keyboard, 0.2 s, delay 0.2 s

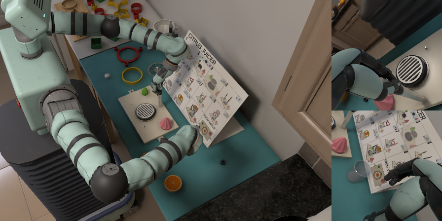R 82 1007 594, 0 100 0, 35 0 94, 65, tips 12 0 104, 17 78 106, 4 78 105. L -35 1067 893, 0 100 -1, 71 1 70, 0, tips 21 -36 102, 18 -47 104, 4 -50 105. Base. Camera 1999, -1 81 59, 100 1 0

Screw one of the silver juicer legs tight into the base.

R> w1 x1 L> a1 f1 q23 z10 thumb 0 2 0 index 0 -2 0 middle 0 -1 0
